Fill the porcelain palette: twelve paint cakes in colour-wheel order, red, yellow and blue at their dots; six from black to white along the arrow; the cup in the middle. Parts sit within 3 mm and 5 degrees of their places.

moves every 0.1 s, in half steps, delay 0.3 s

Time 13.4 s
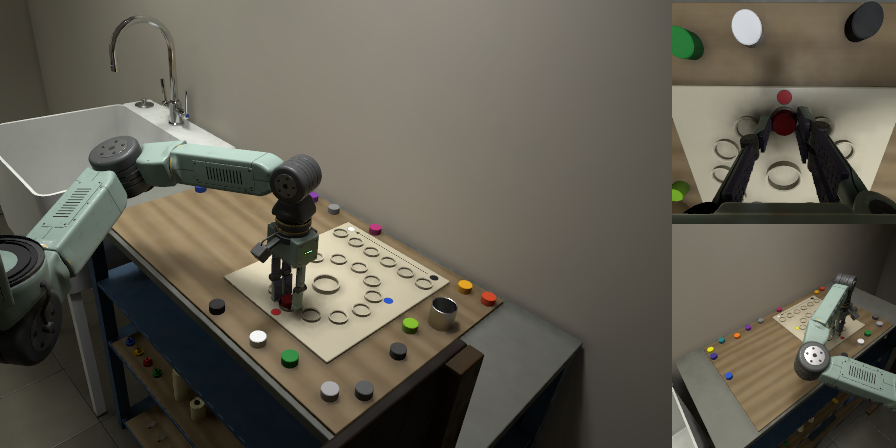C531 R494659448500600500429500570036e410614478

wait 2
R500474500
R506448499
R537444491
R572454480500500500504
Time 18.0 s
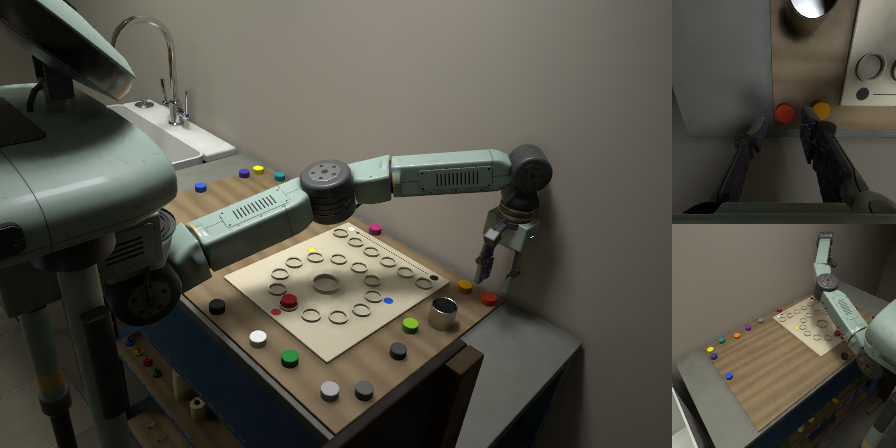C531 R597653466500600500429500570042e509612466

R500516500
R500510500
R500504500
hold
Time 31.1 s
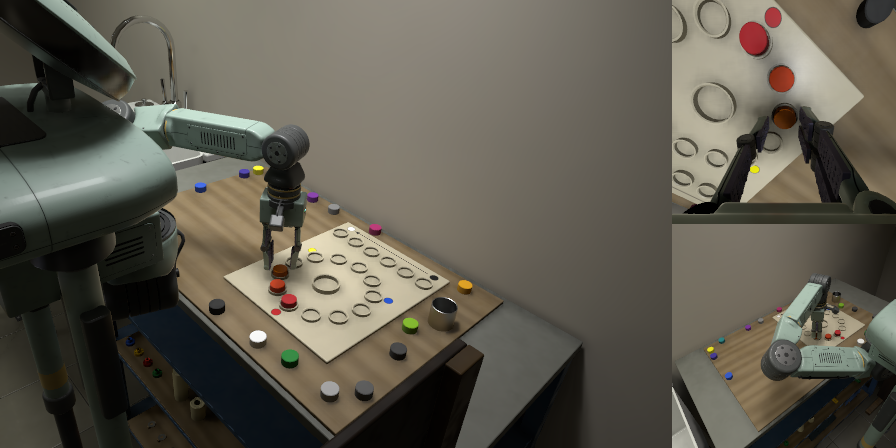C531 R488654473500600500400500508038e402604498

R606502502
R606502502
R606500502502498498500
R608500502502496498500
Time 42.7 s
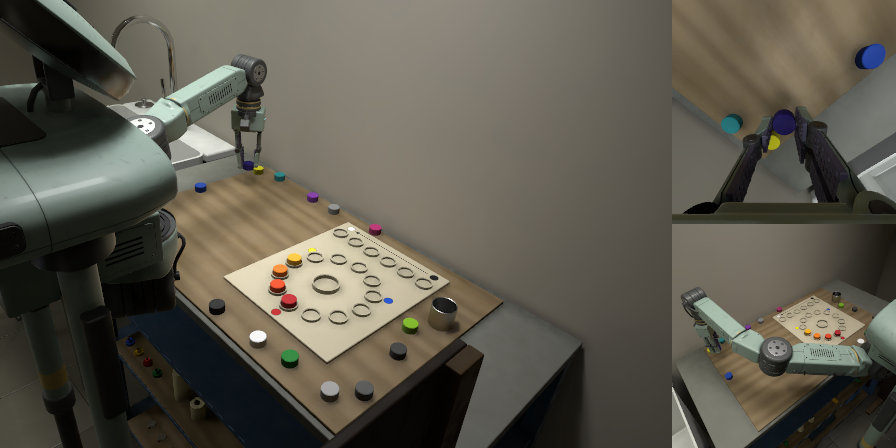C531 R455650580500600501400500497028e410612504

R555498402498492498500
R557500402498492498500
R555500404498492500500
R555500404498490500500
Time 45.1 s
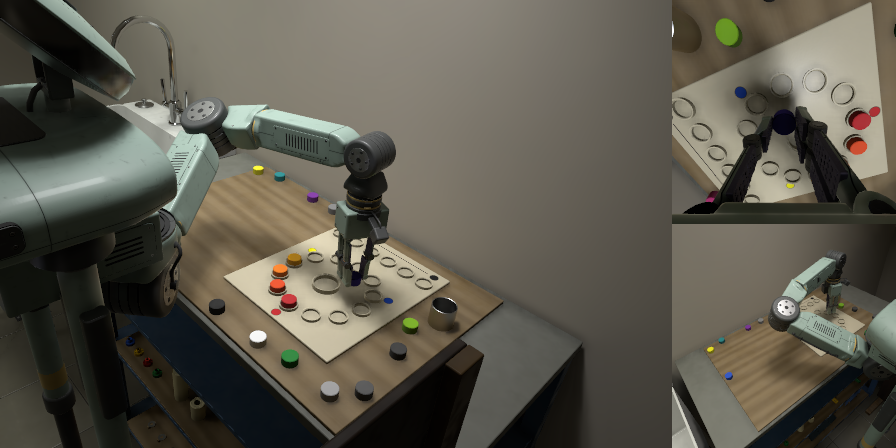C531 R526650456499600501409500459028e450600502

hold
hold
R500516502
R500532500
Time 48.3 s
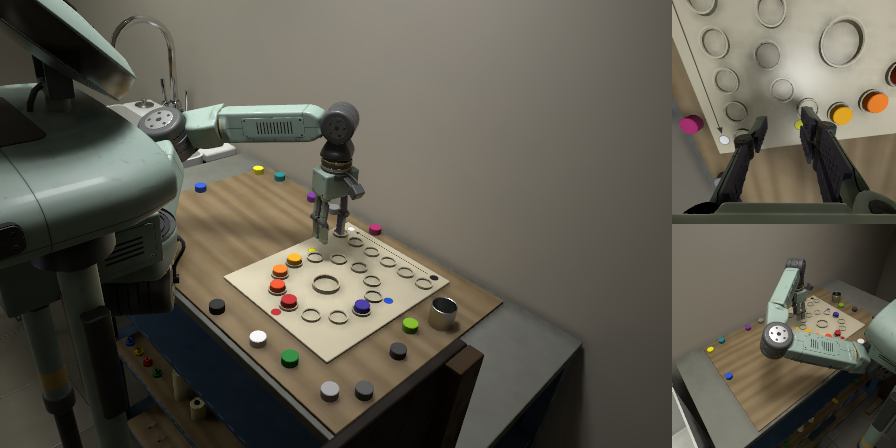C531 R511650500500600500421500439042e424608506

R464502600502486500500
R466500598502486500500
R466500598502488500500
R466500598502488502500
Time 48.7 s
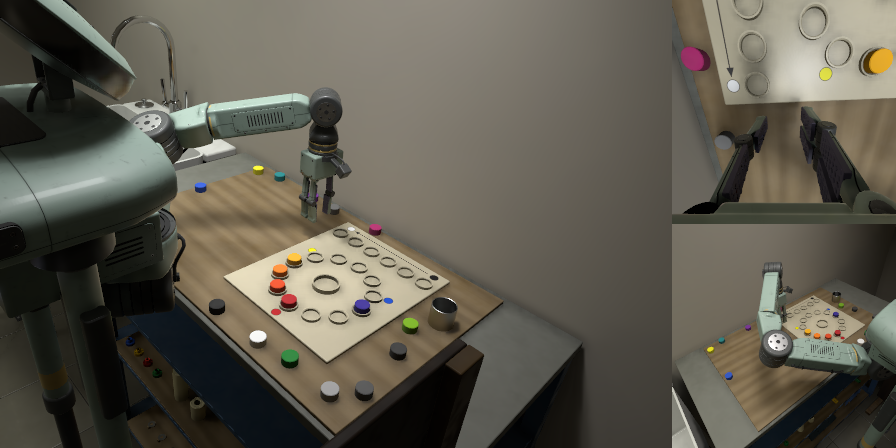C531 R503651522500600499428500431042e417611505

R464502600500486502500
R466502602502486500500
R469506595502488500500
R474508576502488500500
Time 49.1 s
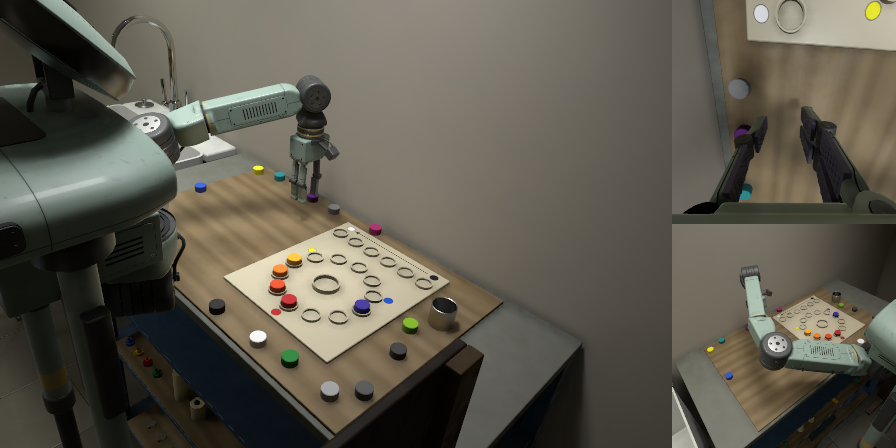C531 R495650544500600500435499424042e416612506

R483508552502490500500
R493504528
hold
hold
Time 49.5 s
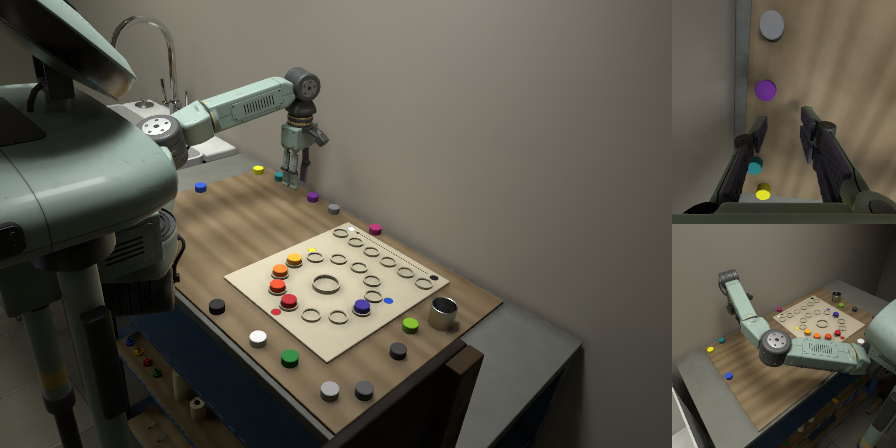C531 R488652562500600499442499418042e420613507

R500498500
hold
B499504500
B497511500
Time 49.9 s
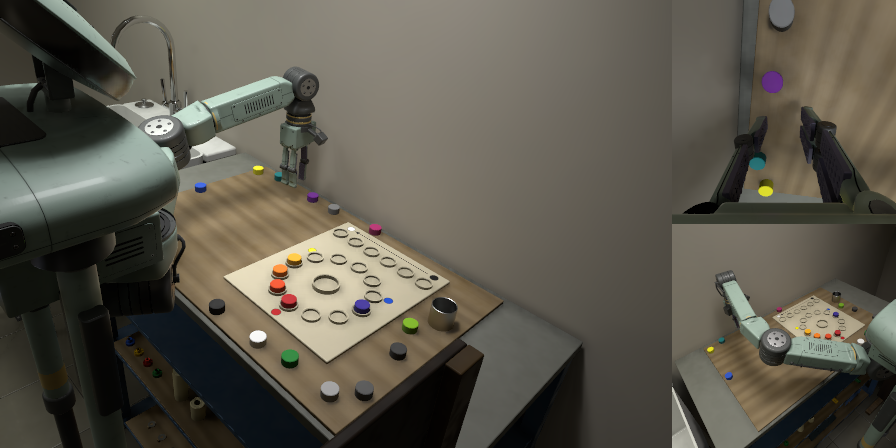C531 R488652564500600500443500418042e421613507

B496519500
B495525500
B494531500
B494535500
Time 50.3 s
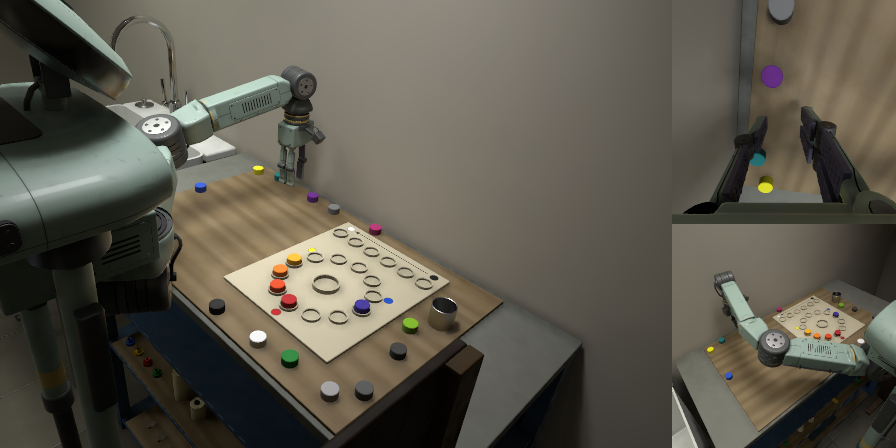C531 R485652566500600500443500418042e420613508

R500500500 B493538500
B493538500
B493539500
B493537500
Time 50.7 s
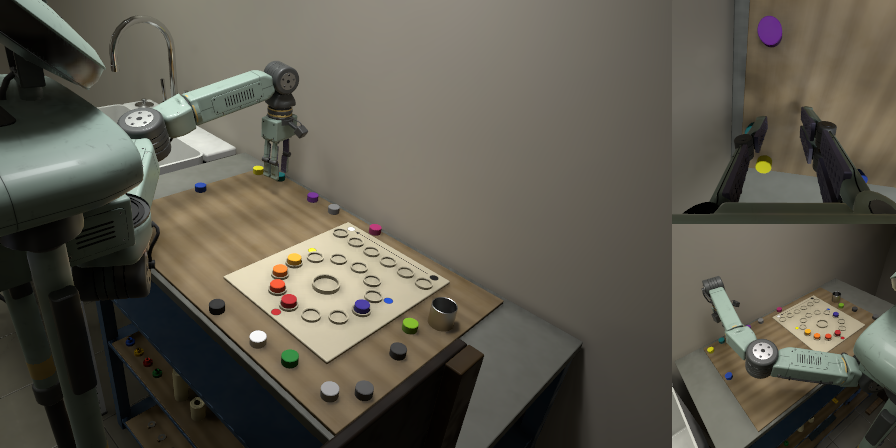C531 R473652574500600500443500418042e409613515

B493534500
B494529500
B496523500
B497516500
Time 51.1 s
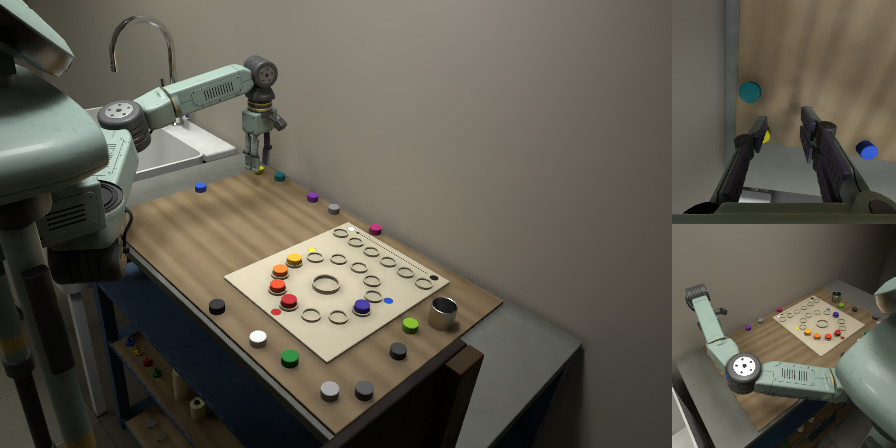C531 R460652583500600500443500418042e395613525

B498509500
hold
hold
hold
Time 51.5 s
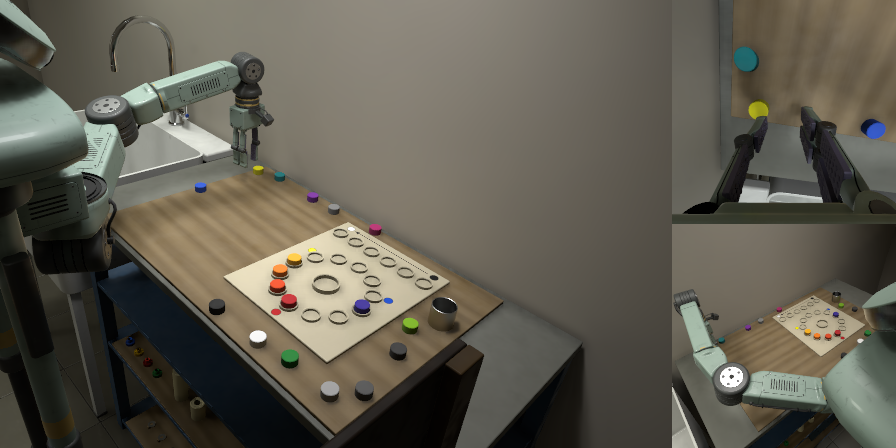C531 R452652588500600500443500418042e386613531

hold
hold
R513500516
R526502532
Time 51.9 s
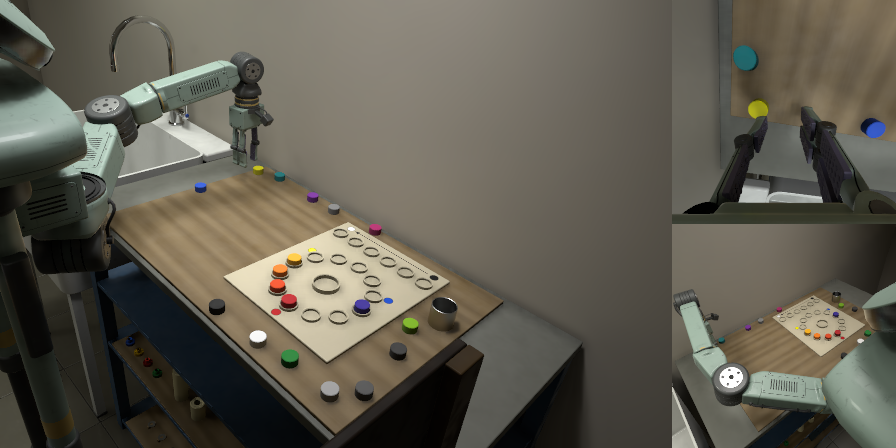C531 R452652588500600500443500418042e385613531

R529508535
R524512532
R514510520
hold
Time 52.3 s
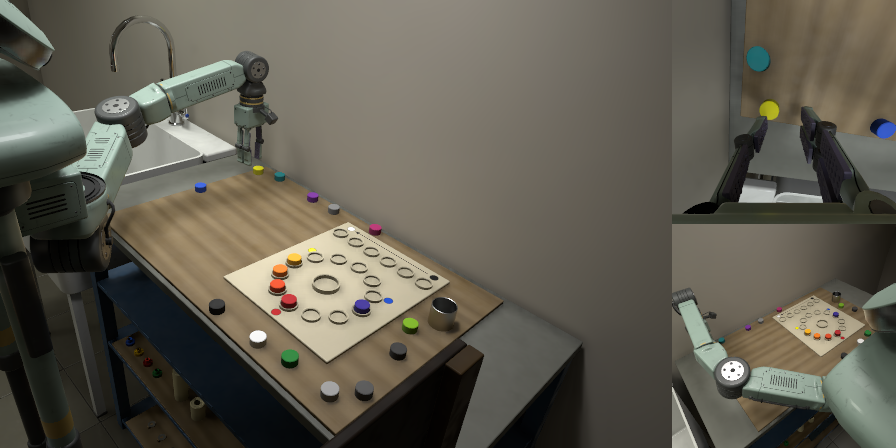C531 R455652593500600500443500418042e391613532

hold
hold
R504516499
R507530497
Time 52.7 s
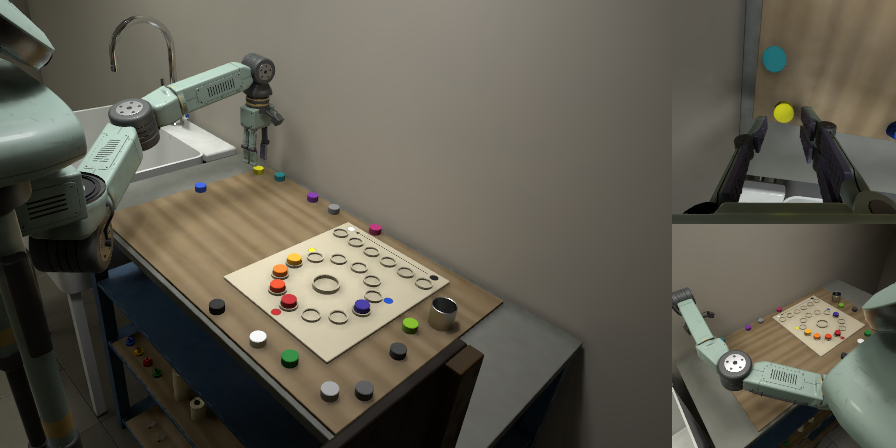C531 R458654596500600500443500418042e397614532

R506530497
R504522497500500500480
R500514500
R500510500
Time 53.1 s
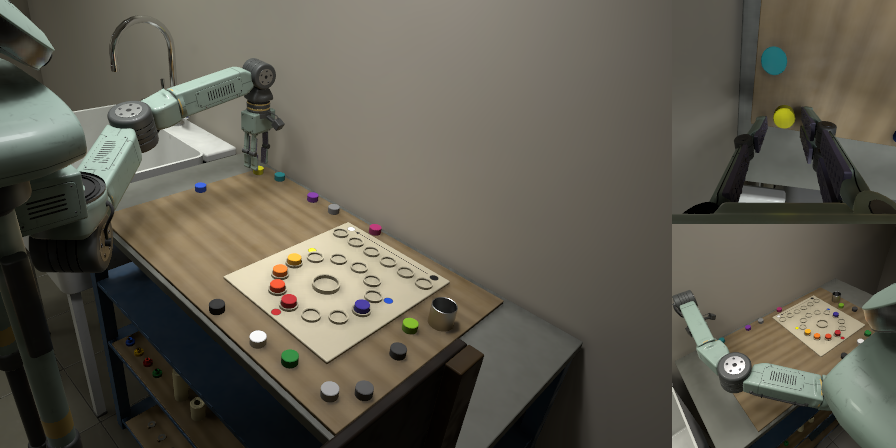C531 R459658596500600500443500418042e397616532

hold
hold
hold
hold
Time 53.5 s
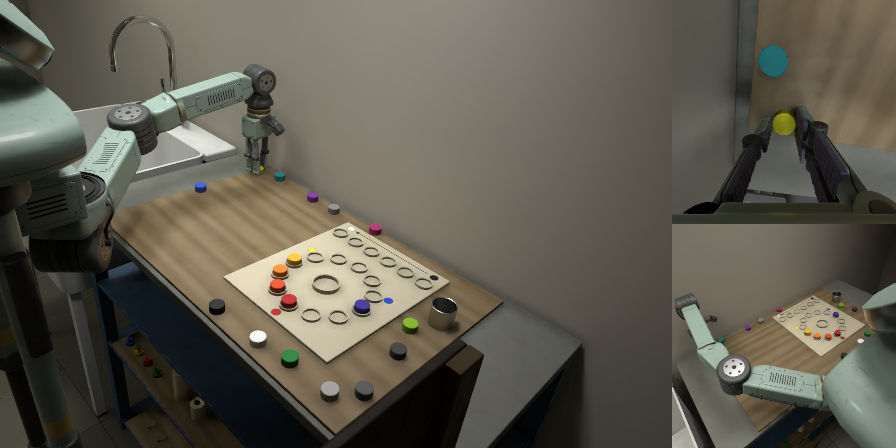C531 R459661596500600500443500418029e396617533

R501476496500500500492
R506452487500498500500
R519440458500494500500
R533448427500490500500
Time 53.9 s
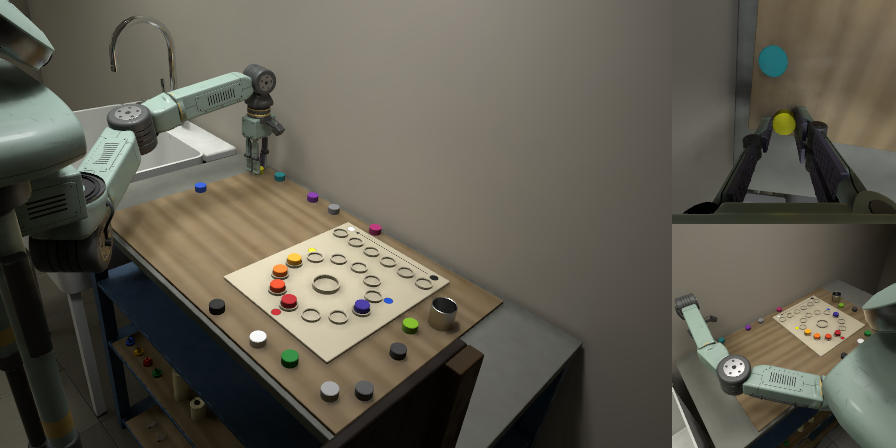C531 R459661595500600500443500418028e396617533

R538468411500486500500
R542486400498484500500
R544496398498484500500
R546498398498482498500
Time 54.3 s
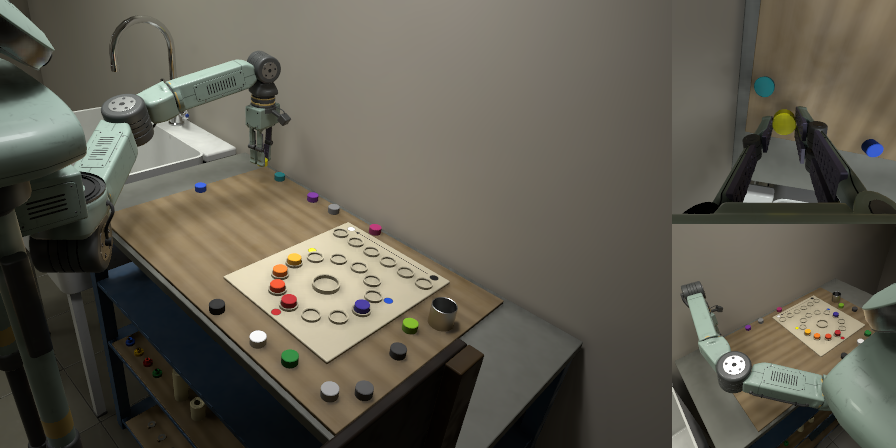C531 R464649584500600501448501415028e394612531

R546500396498482498500
R544502398498484500500
R546500396498484500500
R547500395498482500500
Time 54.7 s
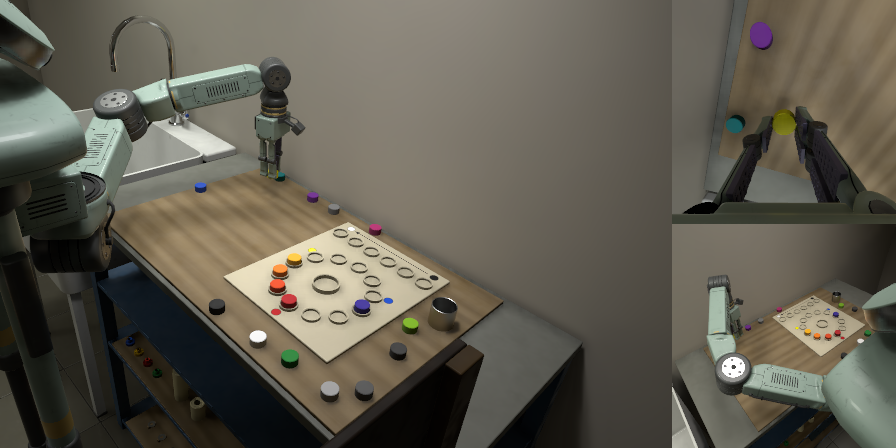C531 R473648562500600501460501409028e391609530

R544500398498482500500
R546500398498484498500
R546500398498484498500
R544500398498484500500
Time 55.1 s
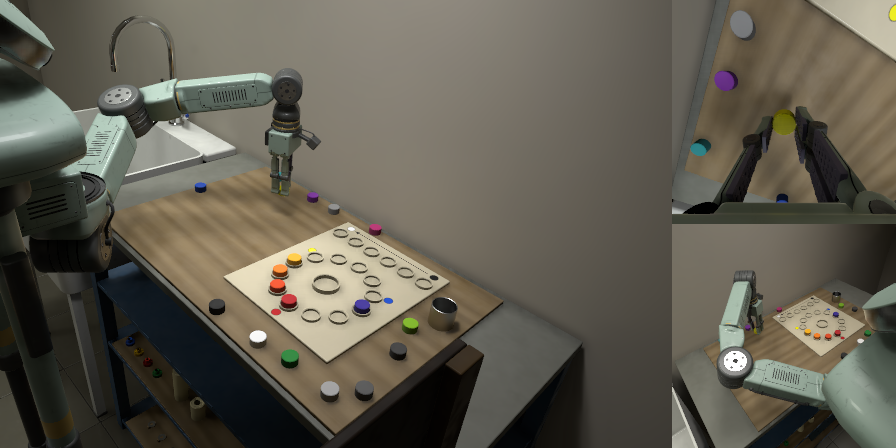C531 R483648540500600501472501404028e394606530

R544500400498484500500
R544500398500482500500
R544504400500482500500
R543510402498484498500e561504490
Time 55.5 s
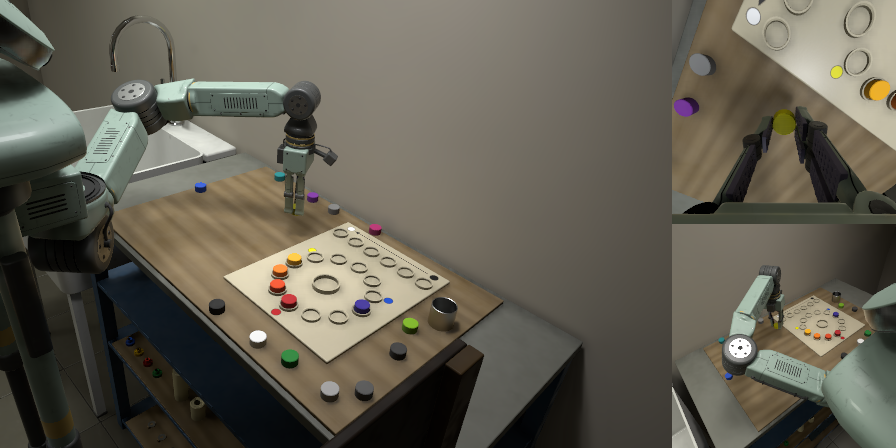C531 R493648517500600500484500401028e403602528

R533514425498486498500e555526500
R523516447500488500500e541524500
R511510473500492500500e520508498
hold
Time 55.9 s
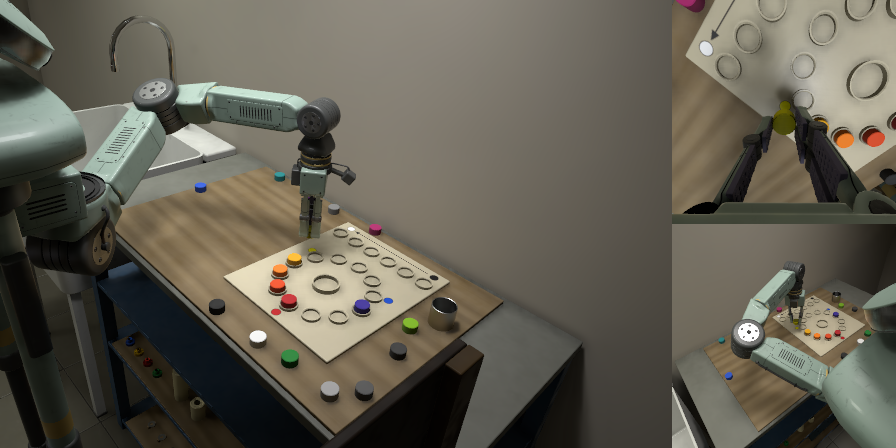C531 R502650496500600500496500400028e416599525

hold
hold
R502514500
R506530497
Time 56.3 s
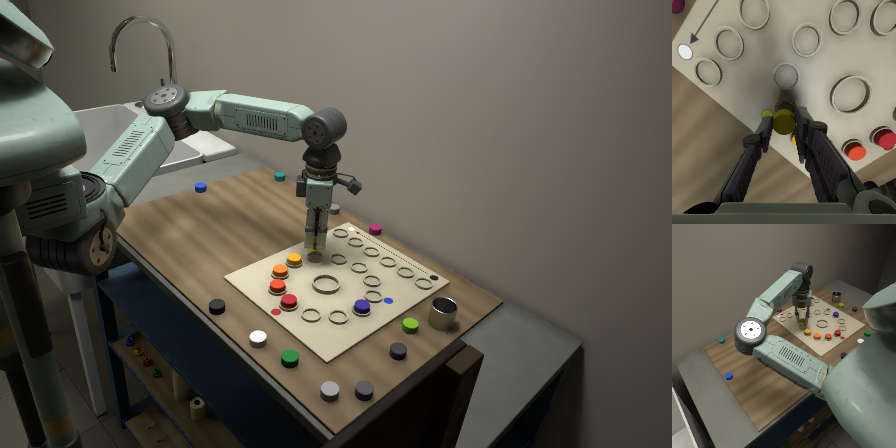C531 R504652491500600500501500400028e421602525

R504532497
R502524500
R500516500
R500510500
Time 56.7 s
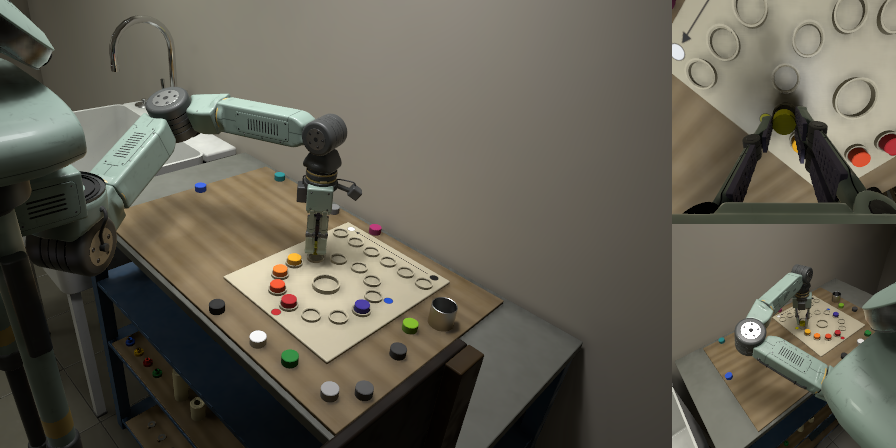C531 R505656491500600500501500400028e422604525

R500506500
hold
hold
R500500502500500500510
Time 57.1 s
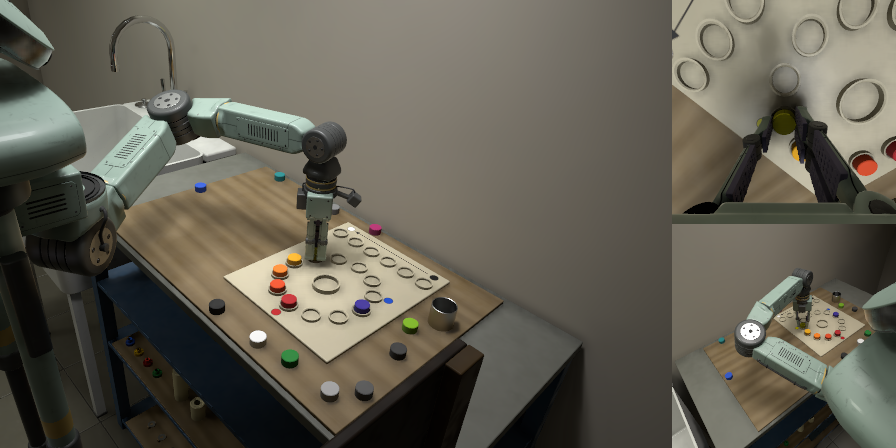C531 R505659491500600500501500400028e422605526

hold
hold
hold
hold
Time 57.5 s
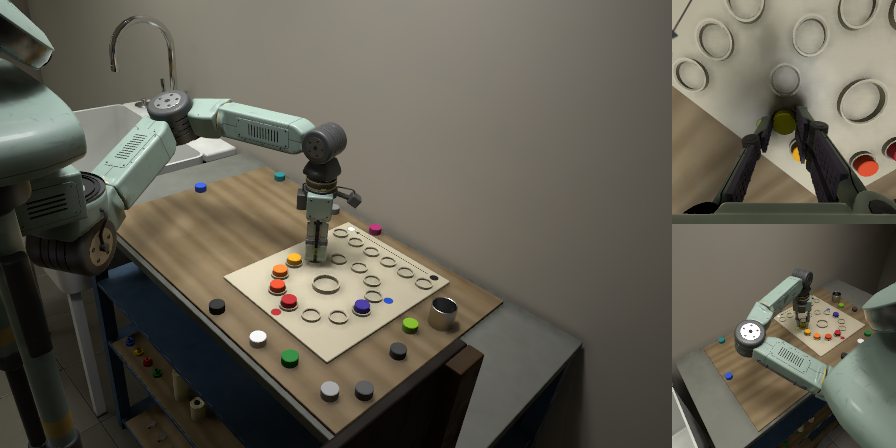C531 R505659491500600500501500400032e422605526

hold
R500476498
R503456495
R523458473500504500500
R550476450500508500504
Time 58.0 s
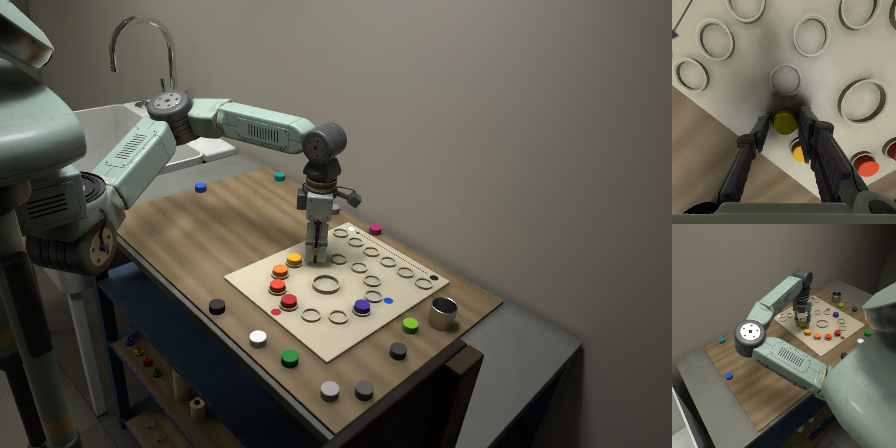C531 R505659491500600500501500400038e422605526

R565490433500510500500
R566498431500510500500
R569500426500510500500
R570500428500510500500
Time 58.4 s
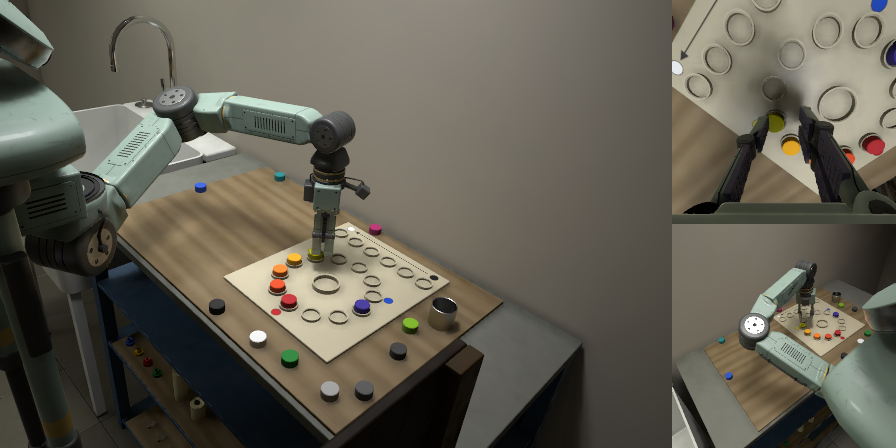C531 R511651485500600500498500400039e429602522

R568500428500510498500
R568502428500510498500
R570502428500510498500
R572502427500512498500
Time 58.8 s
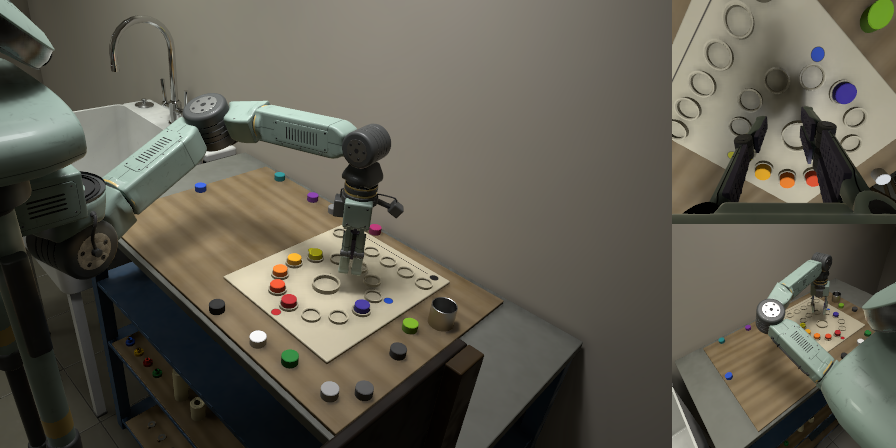C531 R526651469499600500491500400042e447601512

R570506428500512498500
R566512431502510498500
R553516445502508498500
R536516465500508498500
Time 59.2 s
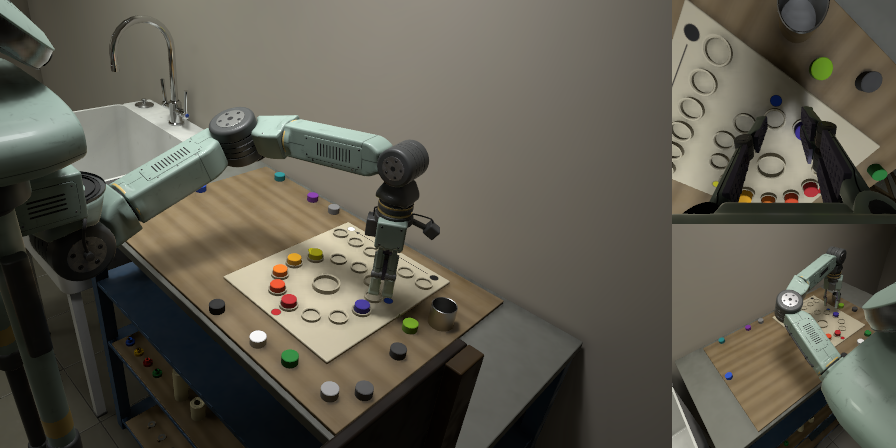C531 R541651454499600500483500402042e463603498

R519510482
hold
hold
hold
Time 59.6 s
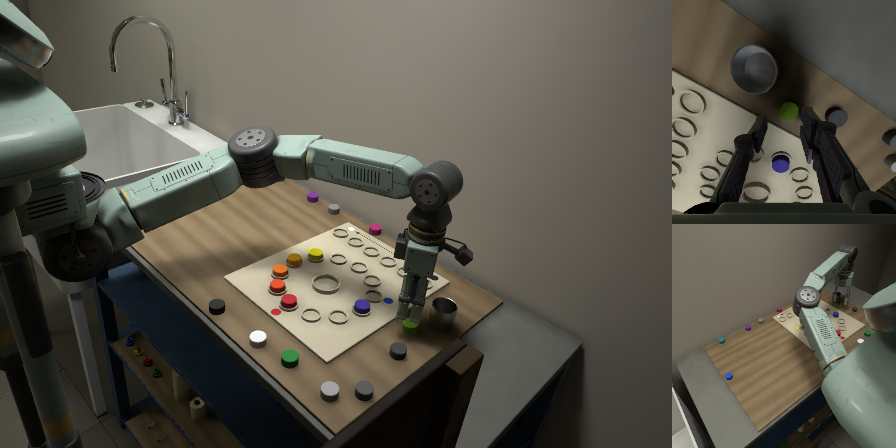C531 R552654441499600500476500403042e474606484

R500516498
R497530496
R498532498
R500522500500500500480
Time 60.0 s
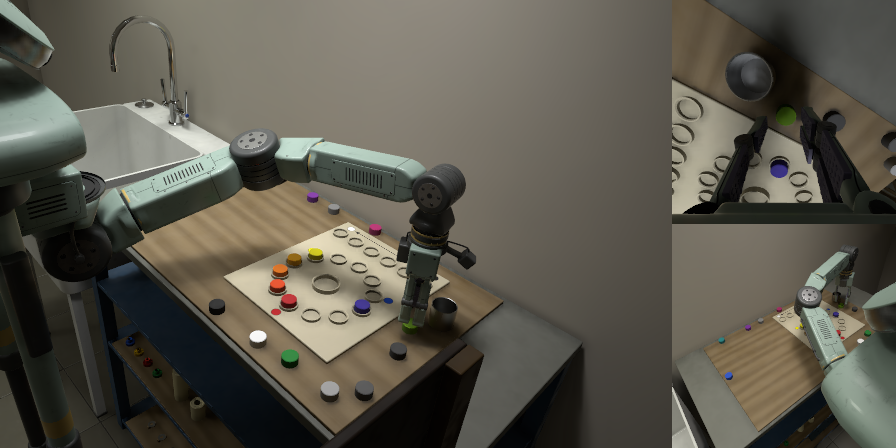C531 R553654441500600500475500403042e474607484

R500514500
R500508500
R500504500
hold
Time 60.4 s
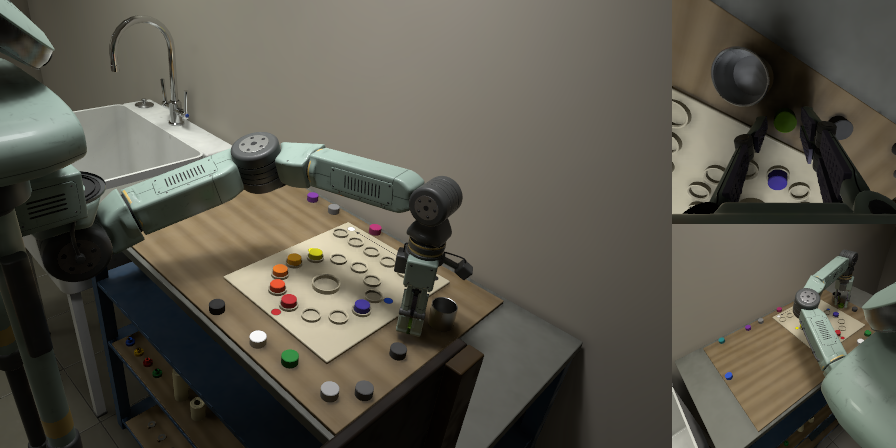C531 R553660441500600500475500403042e474609485

hold
R498478502500500500491
R492454512
R476442535500504500500
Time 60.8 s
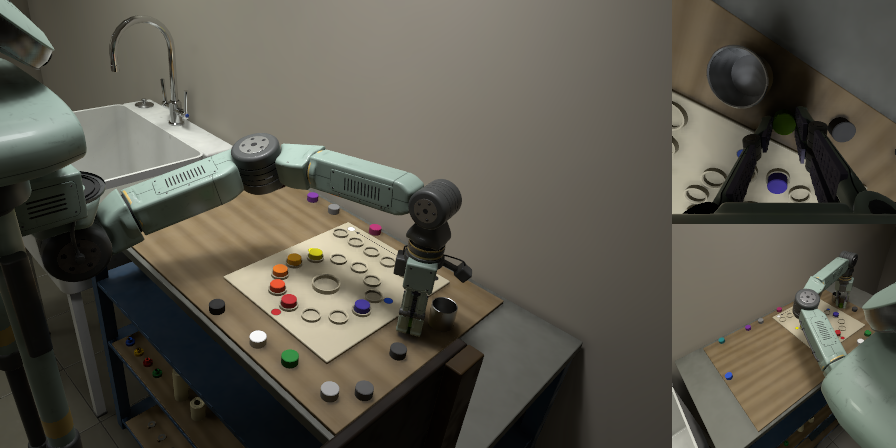C531 R553661441500600500475500403029e474609485

R460450560500506500500
R449468575500506500500
R442484582500508502500
R441492586500508502500
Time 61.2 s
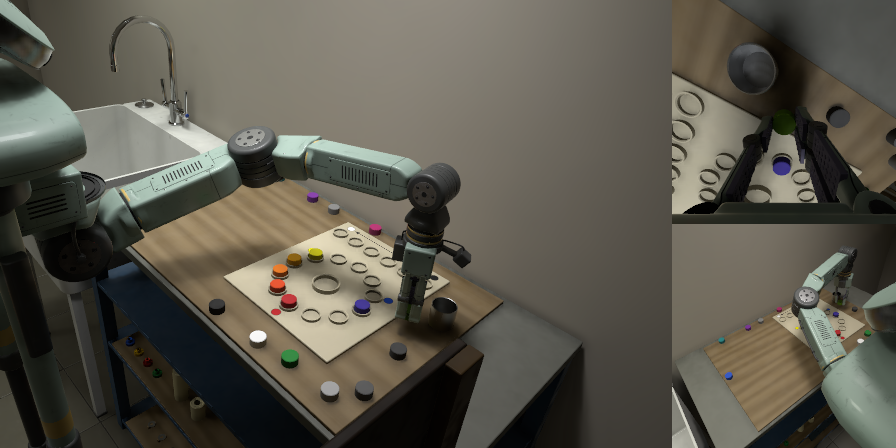C531 R550653444500600500474500403028e472605488

R443498586498508502500
R441502586498508502500
R439502589500508502500
R441506586500510500500
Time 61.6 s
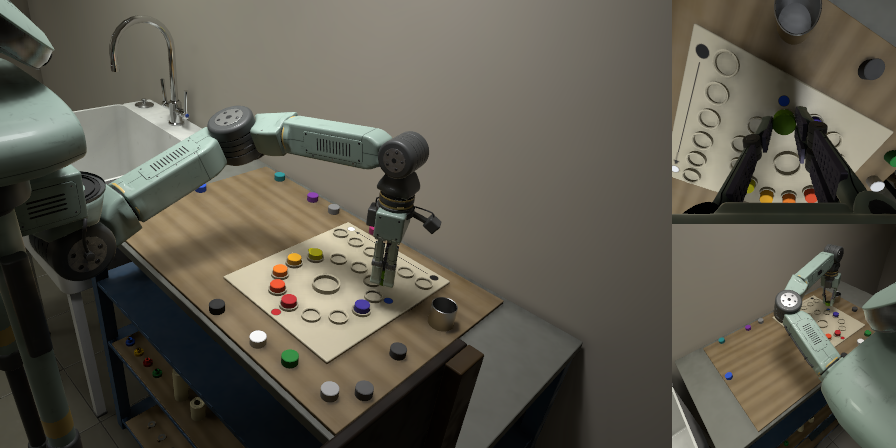C531 R538648461501600500469501405028e459602503

R444512582500510500500
R455514563500506502500
R468514547500506502500
R486508523
